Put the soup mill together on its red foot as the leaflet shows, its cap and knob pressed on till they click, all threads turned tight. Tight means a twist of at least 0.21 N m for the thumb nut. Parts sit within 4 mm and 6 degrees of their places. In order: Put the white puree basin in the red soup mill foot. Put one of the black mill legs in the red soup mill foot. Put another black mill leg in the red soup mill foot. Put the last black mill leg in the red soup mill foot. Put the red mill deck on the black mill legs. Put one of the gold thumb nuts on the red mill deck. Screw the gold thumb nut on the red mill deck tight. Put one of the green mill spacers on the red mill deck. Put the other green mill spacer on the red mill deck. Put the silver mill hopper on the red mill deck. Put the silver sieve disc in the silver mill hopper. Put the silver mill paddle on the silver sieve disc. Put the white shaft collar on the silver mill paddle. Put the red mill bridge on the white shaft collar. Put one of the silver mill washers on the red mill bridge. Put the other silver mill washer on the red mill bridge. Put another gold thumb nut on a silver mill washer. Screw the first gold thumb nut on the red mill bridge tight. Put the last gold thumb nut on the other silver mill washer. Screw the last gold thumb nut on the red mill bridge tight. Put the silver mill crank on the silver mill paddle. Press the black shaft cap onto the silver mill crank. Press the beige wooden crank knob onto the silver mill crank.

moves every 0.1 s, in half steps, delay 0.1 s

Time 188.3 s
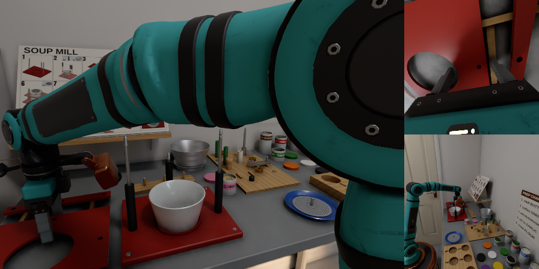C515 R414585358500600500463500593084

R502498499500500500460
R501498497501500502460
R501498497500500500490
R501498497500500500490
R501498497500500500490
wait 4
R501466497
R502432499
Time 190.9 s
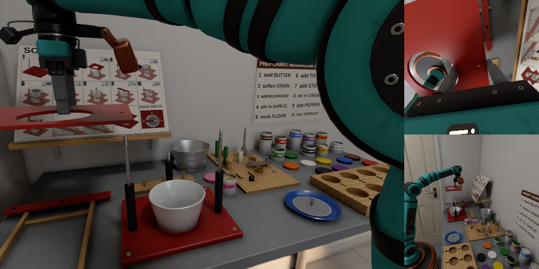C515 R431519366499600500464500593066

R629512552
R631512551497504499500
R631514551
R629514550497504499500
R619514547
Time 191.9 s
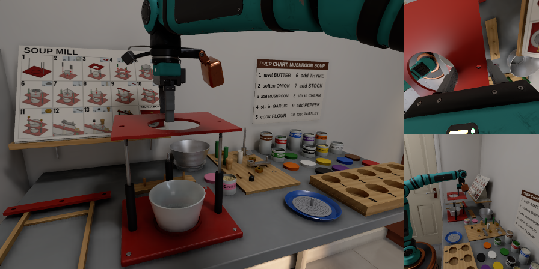C515 R478527386499600500466499594066

hold
hold
hold
R503506497496502499500
R503516497493502498500
R504522499
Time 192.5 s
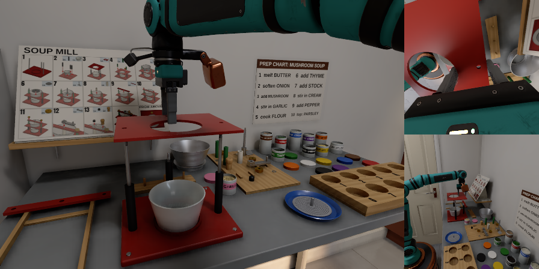C515 R478529386500600499467501594066

R504516499
hold
R503498497
hold
hold
hold
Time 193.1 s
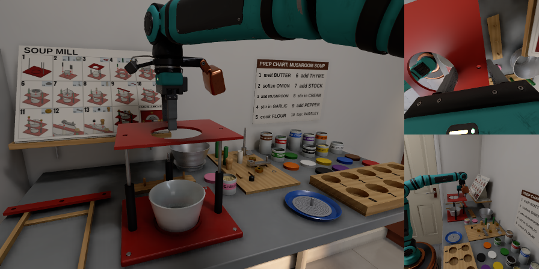C515 R478532386500600498467502594066

R503516497
R503540497
R503560497
R503564497
R501564497
R501566497
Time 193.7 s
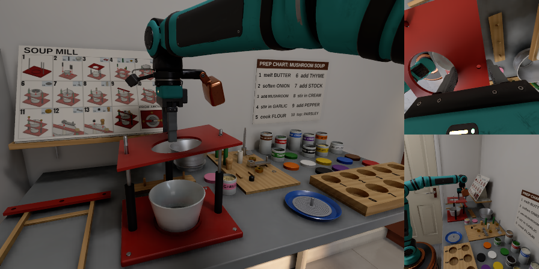C515 R478541386501600496468504595066

R501550497
R503528497
R501516497
R503510497
hold
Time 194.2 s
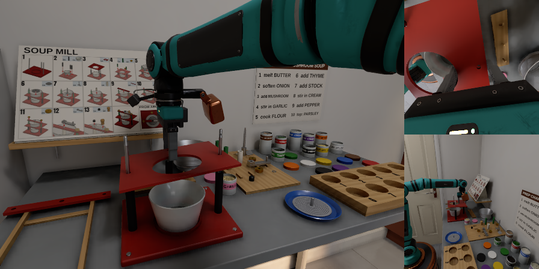C515 R478552386500600498467502594066

hold
hold
hold
R501510497
R501524497
R501530497
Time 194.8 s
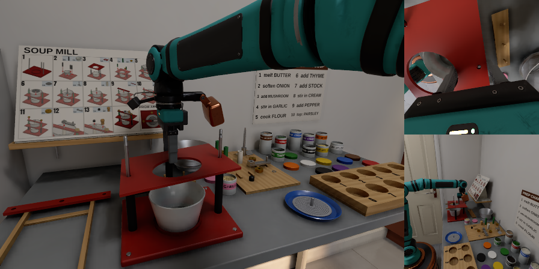C515 R478554386500600498467502594066

R503520497
R503510497
hold
hold
R503500497500500500512
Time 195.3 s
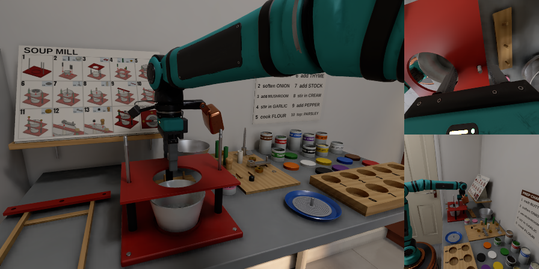C515 R478558386500600499467501594066

hold
hold
R502498499497500499500
hold
R502498499
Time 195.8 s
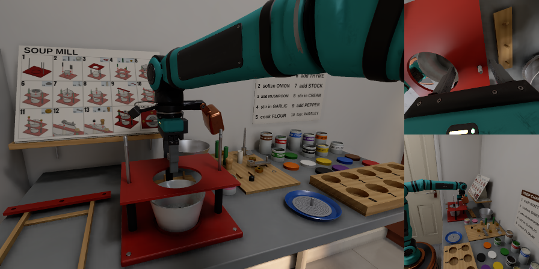C515 R478558386500600499467501594078

hold
hold
R501468497
R506440500
R526424515500502500500
R554434533500504500500
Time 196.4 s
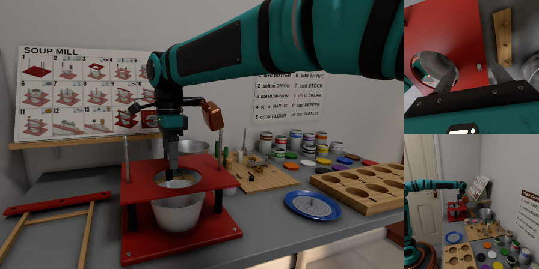C515 R478554386501600498467502594078

R581464552500506500500
R597492564500506500463
R607512569500508500500
R611520572502508499500
R612520572502508499500
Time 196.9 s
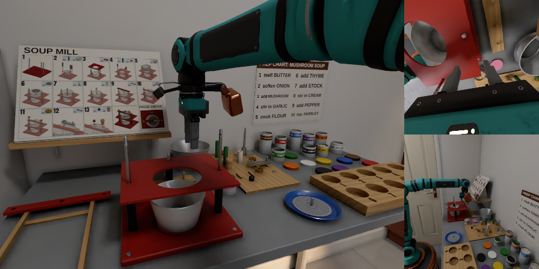C515 R496548398500600498471502596041

R612520570502508499500
R612520572502508499500
R611520572502508499500
R611520572501508497500
R611520572501508497500
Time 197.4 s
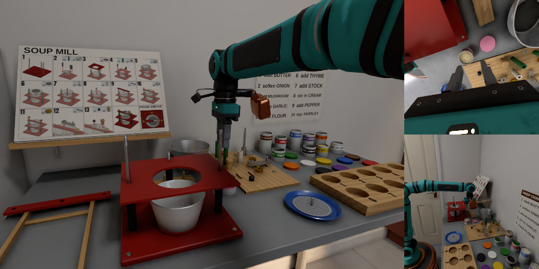C515 R519553414499600498477501597041

R611520572501508497500
R610524571502506499500
R605534568502506499500
R597550564502506499500
R579572551
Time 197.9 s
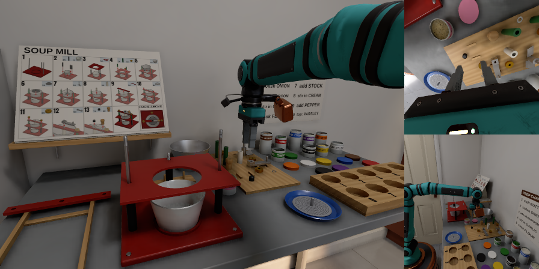C515 R543558430499600499482501598041

R557588537501504497500
R531586520
R513570508
R504544501
hold
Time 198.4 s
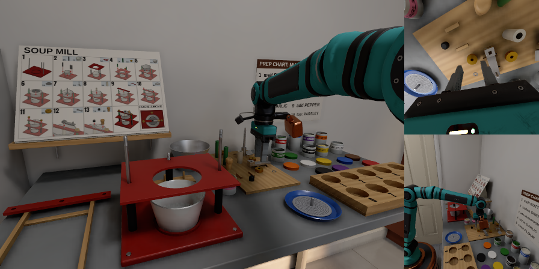C515 R552574437500600499484501599041

hold
hold
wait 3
R497498499
hold
hold
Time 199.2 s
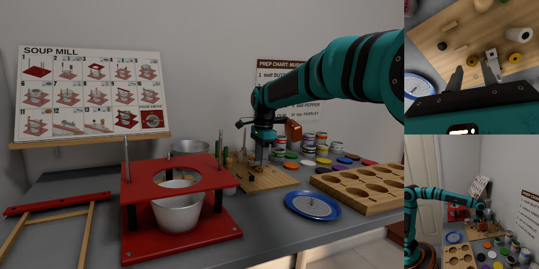C515 R552577437500600499484501599041

hold
R497518499501500502500
R497536499
R497544499
R499534498
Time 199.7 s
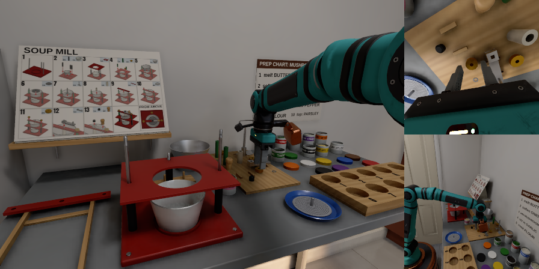C515 R552581437500600499484501599041

R499518496
hold
hold
R499504498500500500460
hold
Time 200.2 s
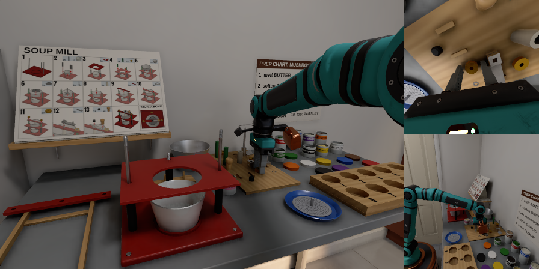C515 R552584437500600500484500599031

hold
hold
hold
hold
hold
R499470498
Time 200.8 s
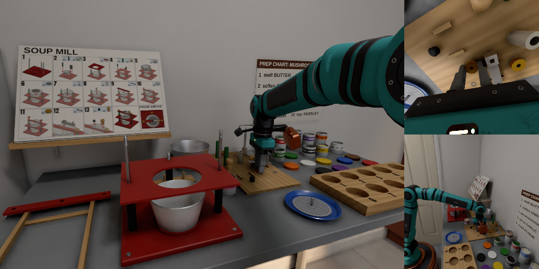C515 R552584437500600500484500599027

R497436497
R489394491500496500500
R478374482500490500500
R453378469500480500500
R428396456500470500500
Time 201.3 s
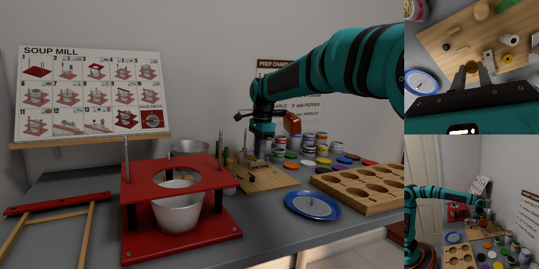C515 R548565435500600500479500598027

R404424440500462500500
R391448431498456501500
R384466425499452503500
R380472424499450503500
R380474424501450502500
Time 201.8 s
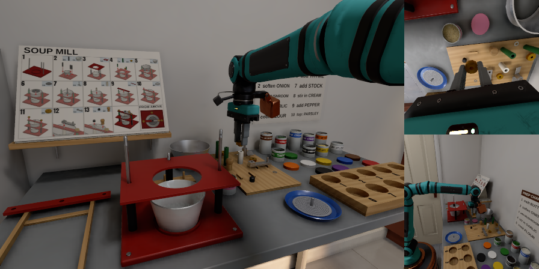C515 R526553421500600500449500586027

R380474424501450502500
R380476424501450502500
R380476424499450503500
R380476424498450501500
R380476424498452501500
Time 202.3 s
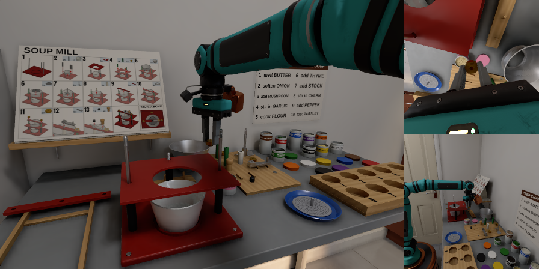C515 R500548404500600500421500561027

R383478426499452503500
R390478429499454503500
R408488441499462503500
R432498456499472503500
R461504475501484502500
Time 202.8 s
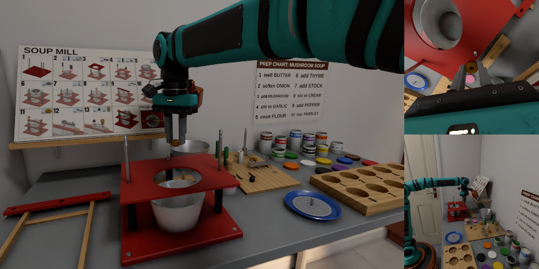C515 R478545391500600499406501534027

hold
hold
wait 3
R504498499
R506498498
hold
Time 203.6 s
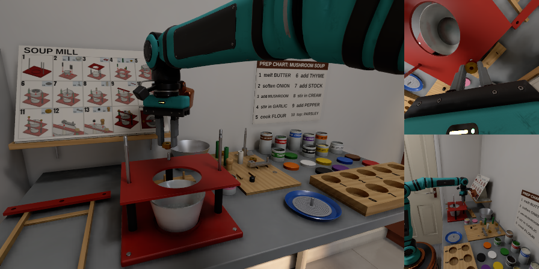C515 R476546389500600500405500531027

R504498499
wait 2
R502508499
R504516501
R504522501
R504518501
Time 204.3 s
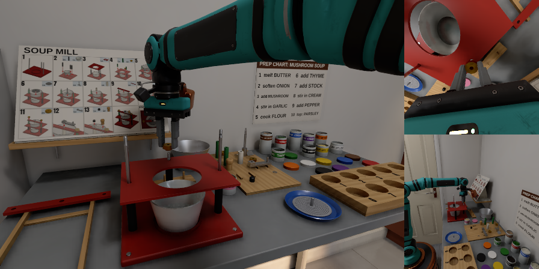C515 R476548390500600500405500531027

hold
hold
R501498497
hold
hold
R502506499
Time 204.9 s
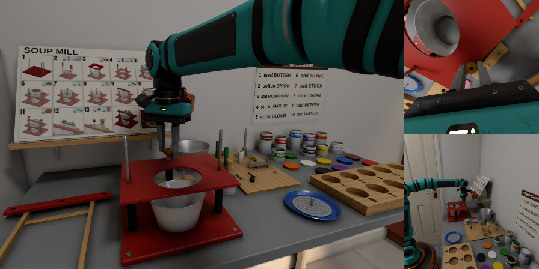C515 R476550390500600500405500531027

R502514499
R502516499
R501512497500508500500
R503504497500544500500
R504502499500588500500
